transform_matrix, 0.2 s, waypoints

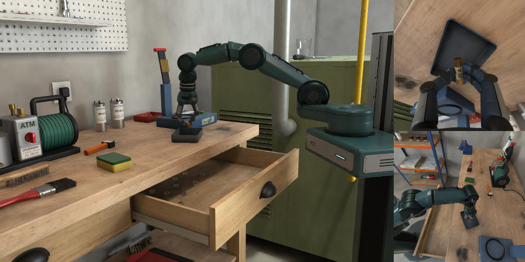R 516 -335 947, 2 -13 -99, 99 16 0, 8, tips 0 -12 122, 10 10 123, -10 11 123. Camera 700 931 1203, -17 -96 -22, -98 18 -2
matrix: -0.161 0.987 0.020 0.516 0.978 0.163 -0.128 -0.335 -0.129 -0.001 -0.992 0.947; gripper: 0.008; thumb: 0.000 -0.012 0.122; index: 0.010 0.010 0.123; middle: -0.010 0.011 0.123

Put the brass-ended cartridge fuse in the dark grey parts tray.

matrix: -0.173 0.985 0.023 0.516 0.975 0.174 -0.137 -0.339 -0.138 -0.001 -0.990 0.946; gripper: 0.000; thumb: 0.000 -0.005 0.119; index: 0.010 0.005 0.121; middle: -0.010 0.006 0.121
